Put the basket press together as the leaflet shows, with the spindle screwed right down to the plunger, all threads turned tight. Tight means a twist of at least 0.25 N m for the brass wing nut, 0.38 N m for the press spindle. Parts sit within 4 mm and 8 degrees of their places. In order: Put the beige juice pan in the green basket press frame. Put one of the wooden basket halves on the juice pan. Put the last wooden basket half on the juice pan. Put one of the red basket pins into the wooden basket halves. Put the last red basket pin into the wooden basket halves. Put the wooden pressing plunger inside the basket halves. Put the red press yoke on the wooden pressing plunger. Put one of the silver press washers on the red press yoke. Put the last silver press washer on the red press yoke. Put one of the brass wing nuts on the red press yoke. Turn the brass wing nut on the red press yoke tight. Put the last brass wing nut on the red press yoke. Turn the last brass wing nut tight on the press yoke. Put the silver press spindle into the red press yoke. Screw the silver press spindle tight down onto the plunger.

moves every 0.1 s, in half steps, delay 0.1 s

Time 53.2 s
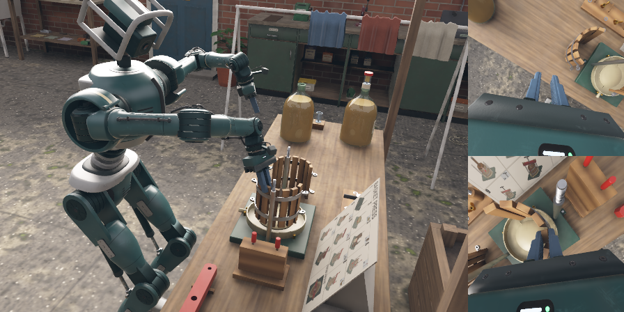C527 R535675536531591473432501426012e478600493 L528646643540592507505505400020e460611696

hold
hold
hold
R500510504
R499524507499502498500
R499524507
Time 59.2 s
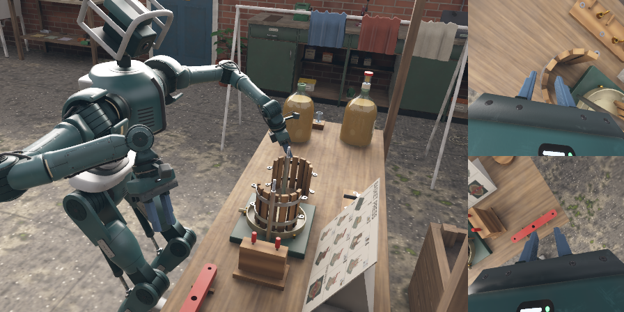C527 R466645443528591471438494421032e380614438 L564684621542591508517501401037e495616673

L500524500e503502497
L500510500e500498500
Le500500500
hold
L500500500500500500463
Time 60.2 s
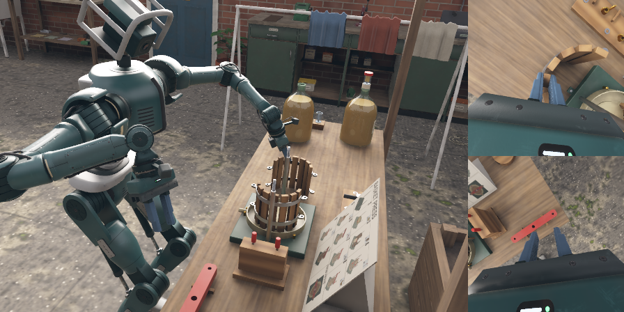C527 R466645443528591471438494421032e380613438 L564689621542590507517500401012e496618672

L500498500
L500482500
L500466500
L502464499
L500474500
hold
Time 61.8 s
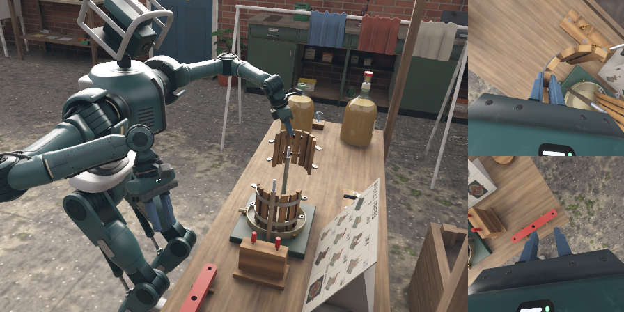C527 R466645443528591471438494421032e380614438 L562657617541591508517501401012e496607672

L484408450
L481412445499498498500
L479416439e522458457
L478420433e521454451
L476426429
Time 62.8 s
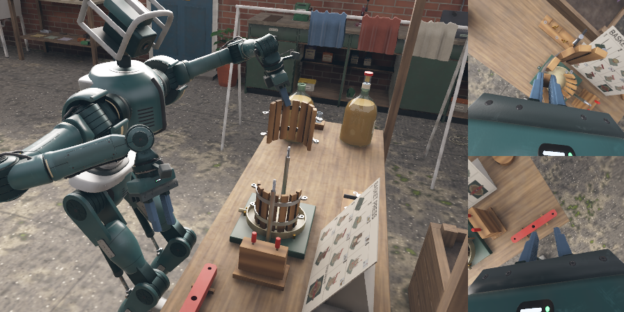C527 R466645443528591471438494421032e380614438 L550615583542591507517500401012e507586646

L491588476
L497590493
L498590501
L497582499
L497562499
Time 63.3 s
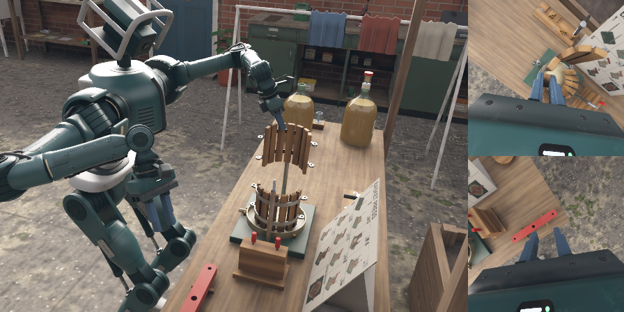C527 R466645443528591471438494421032e380613438 L547636574542590507517500401012e510592643

L498540501
L498518501
L498504501
hold
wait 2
L498534505497504499500
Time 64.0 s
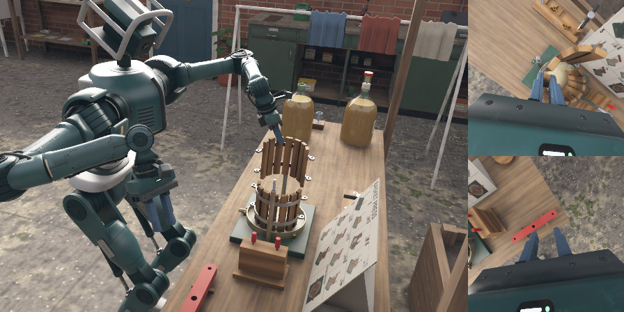C527 R466645443528591471438494421032e380613438 L547646574542591507517500401012e511597643

L495570509497506497500
L496588506e501536513
L498582501e504530498
L498580496e505534496
L498574496e505532491
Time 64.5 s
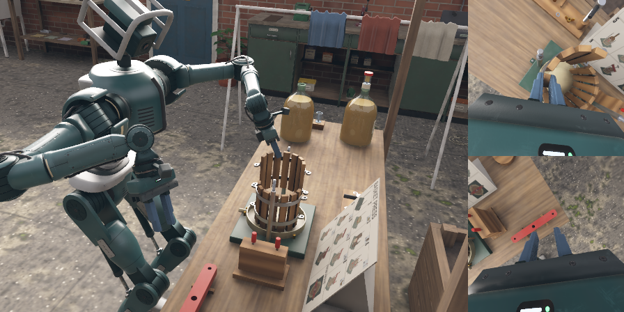C527 R466645443528591471438494421032e380614438 L547664575543590505515499401012e511605645

L499560498
L497544499
L499526498497500499500
L499516498
hold
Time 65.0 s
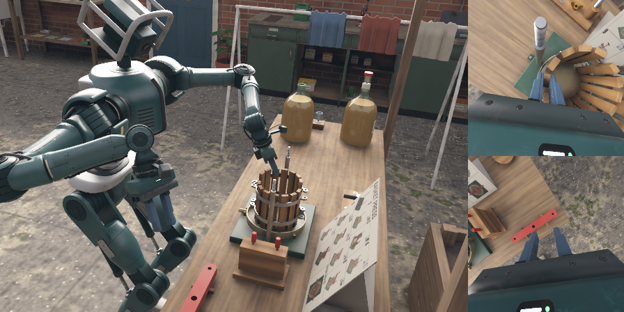C527 R466645443528591471438494421032e380614438 L547679575543590505515499401012e512612644

hold
hold
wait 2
L499502498
L499506498
L497506495
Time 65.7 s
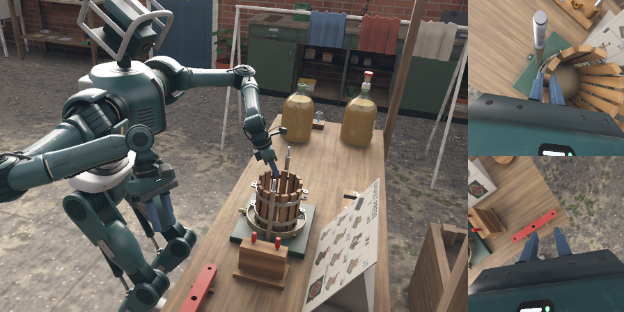C527 R466645443528591471438494421032e380614438 L547680575543590505515498401012e512612643

L495500489
L493498485
L496496486
L497496488
L498498490
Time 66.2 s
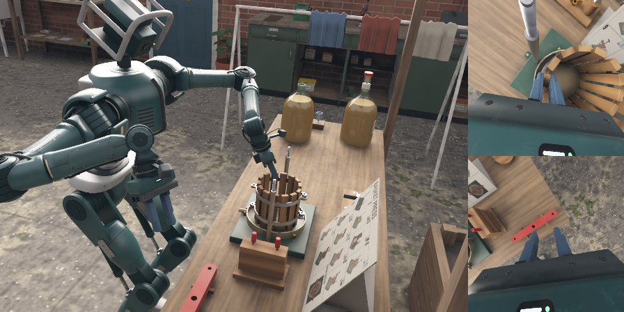C527 R466645443528591471438494421032e380614438 L546681572543590505515498401012e513613641

L497498493
hold
L499496498
hold
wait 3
L500500500500498500520
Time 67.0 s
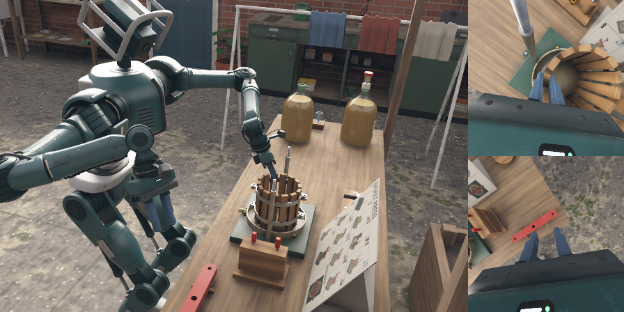C527 R466645443528591471438494421032e380614438 L545681570543590505515498401012e513613639

hold
L499500498500500500500
hold
hold
hold
hold
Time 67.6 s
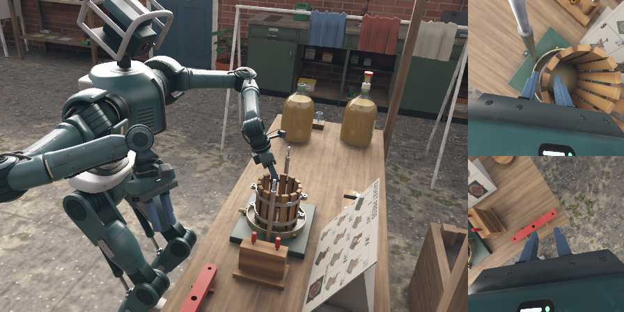C527 R466645443528591471438494421032e380614438 L546681570543590505516499401032e513613639

hold
R525510515503492501504 L501470502
R551520529503482501500 L500438504
R571526540503476503500 L496422520500502500500
R581530546503472503500e576446489 L491422542503502501500
R587534550503470503500e588440495 L486432566503502503500
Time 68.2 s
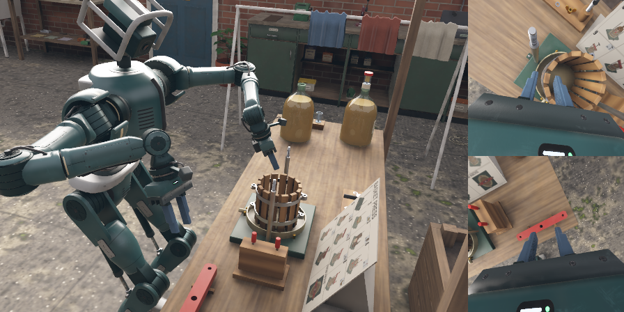C527 R477650450530592477450495414036e389608436 L545668573543590505515499401032e512608642

R587532550503472503500 L481450584503504503500
R585532551503472503500 L479462593503504501500
R587532550505470502500 L478466596503502501500e447484591
R587532550506470504500 L477472597503502503500
R587532550503470503500 L478476596503504503500
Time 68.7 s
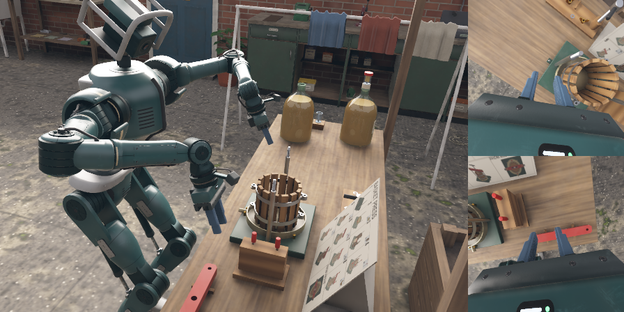C527 R501659463531594489476497403036e414596437 L539655597542591506512501401032e502602664

R587532550503470503500 L479480598503504503500
R587532550502470504500 L478478600
R586530548502470504500 L477478599503502503500
R586532548503472503500 L477480597503504503500
R586532548502472504500 L478480596503504501500
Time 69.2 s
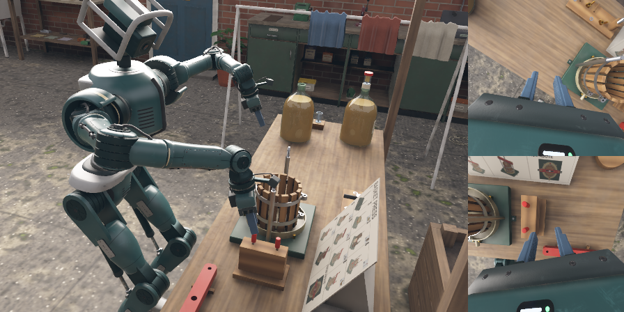C527 R524668477528596499503498400036e440596445 L533650624541591507508504400032e481606686

R581530546502472504500e579520556 L479480593503502501500
R561522536501478502500e559518546 L484484571503502501500
R542514525500486500500 L489490547
R520508510500492500500 L495496522503500501500
R508502503
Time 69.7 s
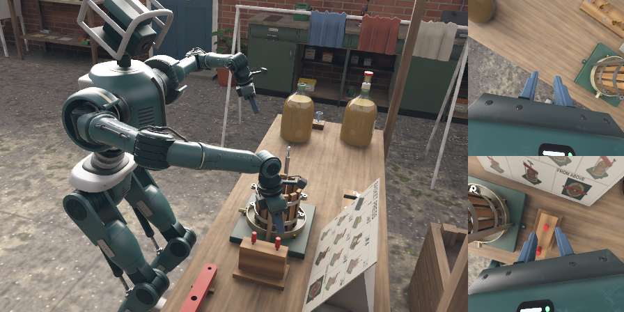C527 R541674487525597505522500403036e458602458 L528646643540591507506505400032e460611696

hold
hold
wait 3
R499500498
hold
hold
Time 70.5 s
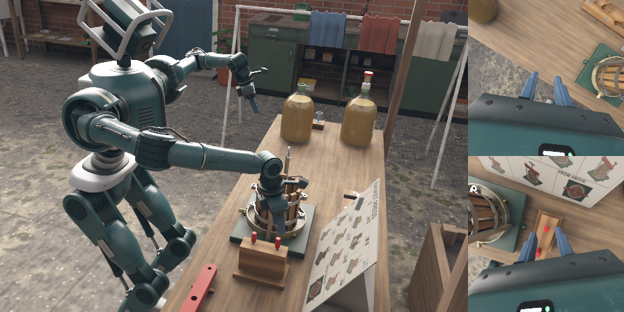C527 R541674487525597506523500403036e459602459 L528646643540591508506506400032e460611696

hold
R500524500
R500548500502500499500
R500556500
R501546502
R501534502
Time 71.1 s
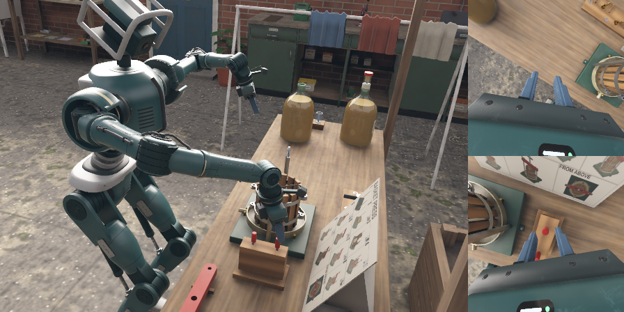C527 R541682486525597506523500403036e460606459 L528646643540591508506506400032e460611696

R500522500
hold
R500502500
hold
R500500500500500500464
hold
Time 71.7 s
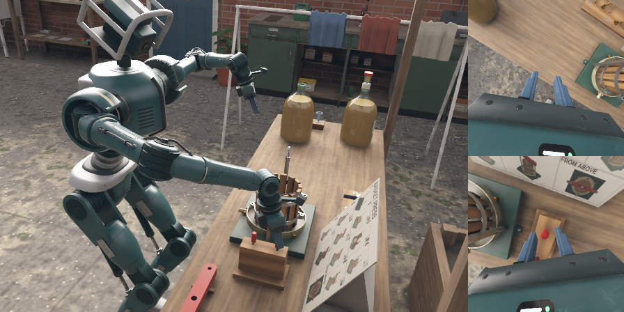C527 R541688487525597506523500403036e461609460 L528646643540591508506506400032e460611696

hold
hold
hold
hold
R500482500
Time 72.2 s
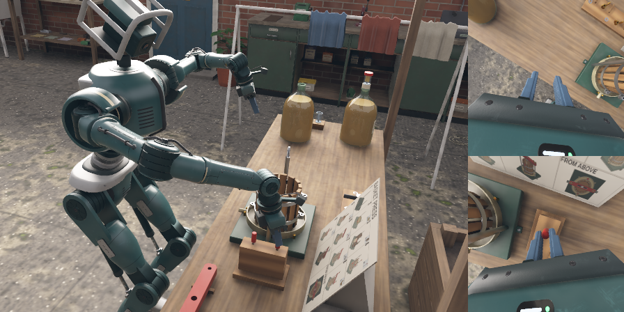C527 R541688487525597506523500403014e461609460 L528646643540591508506506400032e460611696

R500450500
R501428502
R500424500
R501430497
R500436500
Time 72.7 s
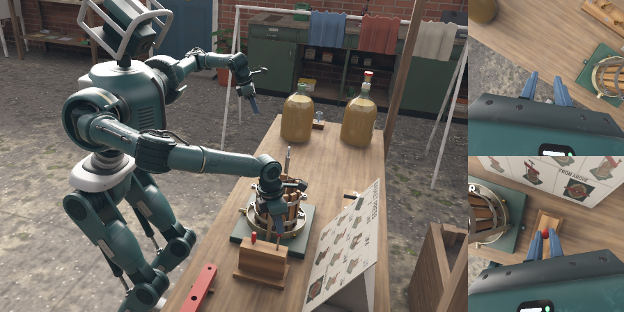C527 R541675487526596506523500403013e459603458 L528646643540591508506506400032e460611696

R500450500
R500468500
R500484500
hold
hold
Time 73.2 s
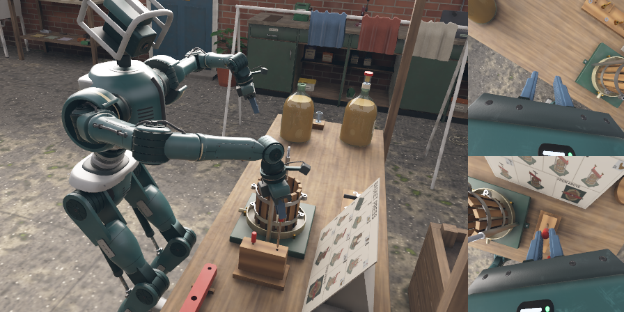C527 R541663487525597506523500403013e457598458 L528646643540591508506506400032e460611696

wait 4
R501502502
hold
hold
hold
R493474510500506500500e497476503
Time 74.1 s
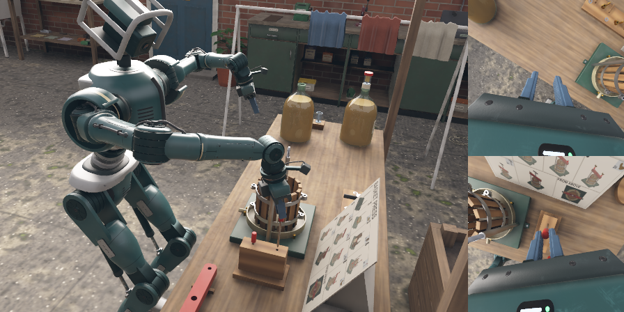C527 R541663487525597506523500403013e458598458 L528646643540591508506506400032e460611696

R484450523500512500500
R468446546500514500500
R455458565500516500500 L500498500
R447472575499518503500
R445482581501518502500
